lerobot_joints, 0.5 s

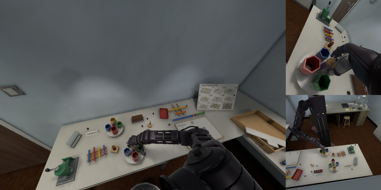R joints 17 44 -61 97 35 -32 6, 380 -117 141, 0 0 -100, 69 72 0, 37, tips 12 14 105, 20 64 105, 5 64 105, -8 34 55, -18 33 50. Torso joints 926. Base. Head -31 42. Camera 122 -45 874, 64 -38 -67, -51 -86 0
{"j1.pos": 17.4, "j2.pos": 44.4, "j3.pos": -61.4, "j4.pos": 97.0, "j5.pos": 35.0, "j6.pos": -32.4, "j7.pos": 5.7, "grip.pos": 46, "thumb_x.pos": 12.4, "thumb_y.pos": 14.4, "thumb_z.pos": 104.6, "index_x.pos": 19.9, "index_y.pos": 63.6, "index_z.pos": 105.0, "middle_x.pos": 5.2, "middle_y.pos": 64.3, "middle_z.pos": 105.3, "ring_x.pos": -8.2, "ring_y.pos": 33.7, "ring_z.pos": 55.2, "little_x.pos": -17.5, "little_y.pos": 32.6, "little_z.pos": 49.6, "t1.pos": 925.8, "forward.pos": 0.0, "left.pos": 0.0, "turn_left.pos": 0.0, "pan.pos": -30.5, "tilt.pos": 42.1}

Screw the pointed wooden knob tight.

{"j1.pos": 27.6, "j2.pos": 51.3, "j3.pos": -68.1, "j4.pos": 103.9, "j5.pos": 53.1, "j6.pos": -35.0, "j7.pos": -6.3, "grip.pos": 46, "thumb_x.pos": 12.3, "thumb_y.pos": 14.5, "thumb_z.pos": 104.2, "index_x.pos": 19.9, "index_y.pos": 63.5, "index_z.pos": 105.0, "middle_x.pos": 5.2, "middle_y.pos": 64.3, "middle_z.pos": 105.4, "ring_x.pos": -8.2, "ring_y.pos": 33.7, "ring_z.pos": 55.7, "little_x.pos": -17.6, "little_y.pos": 33.0, "little_z.pos": 50.0, "t1.pos": 925.8, "forward.pos": 0.0, "left.pos": -0.1, "turn_left.pos": 0.0, "pan.pos": -30.5, "tilt.pos": 42.1}
